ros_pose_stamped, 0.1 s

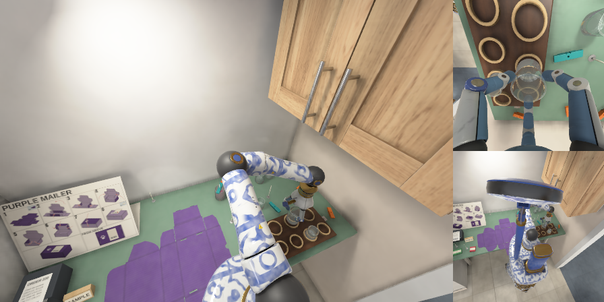R 353 -285 885, 0 0 -100, 93 -37 0, 52, tips 0 -34 146, 30 17 146, -30 17 146. Base. Head -14 40. Camera 23 131 1607, 75 -18 -64, -24 -97 0
pose: {position: {x: 0.3525, y: -0.2845, z: 0.8848}, orientation: {x: 0.829, y: 0.559, z: -0.002, w: 0.000}}
gripper: {position: 0.0521}
thumb: {thumb_x: 0.0000, thumb_y: -0.0338, thumb_z: 0.1463}
index: {index_x: 0.0299, index_y: 0.0170, index_z: 0.1464}
middle: {middle_x: -0.0295, middle_y: 0.0170, middle_z: 0.1461}
base: {forward: 0.0000, left: 0.0000, turn_left: 0.000}
head: {pan: -0.241, tilt: 0.695}

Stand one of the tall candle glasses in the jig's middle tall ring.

pose: {position: {x: 0.3519, y: -0.2833, z: 0.8765}, orientation: {x: 0.829, y: 0.559, z: -0.003, w: 0.000}}
gripper: {position: 0.0372}
thumb: {thumb_x: 0.0000, thumb_y: -0.0228, thumb_z: 0.1433}
index: {index_x: 0.0166, index_y: 0.0083, index_z: 0.1422}
middle: {middle_x: -0.0164, middle_y: 0.0096, middle_z: 0.1414}
